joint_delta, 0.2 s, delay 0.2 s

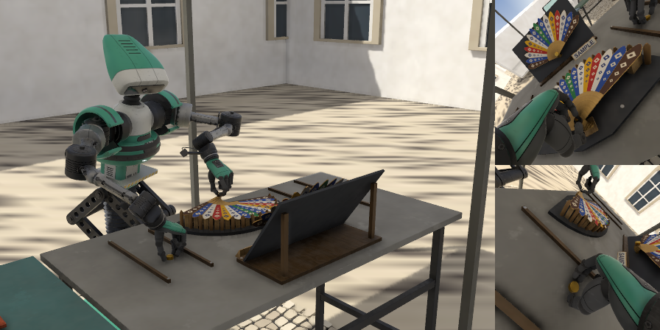R joints 90 65 -92 51 131 -81 -97, 524 -474 15, 0 0 -100, 24 97 0, 31, tips 15 24 124, 23 70 126, 6 70 125, -10 40 66, -21 39 60. L joints 88 28 -87 115 43 -74 67, 473 -52 59, 5 -2 -100, -91 41 -5, 4, tips 17 -32 107, 18 -60 108, 7 -44 69, -10 -41 61, -21 -40 55. Torso joints 205. Base. Camera 1425 -1797 757, -41 87 -28, 90 43 -1

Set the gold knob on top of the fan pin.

R496495500493501501497486t500506500i500491500m500492500r500501499l500500500 L513502503504515495499504t500503500i500497500m500500500r500500500l500500500 B500500500
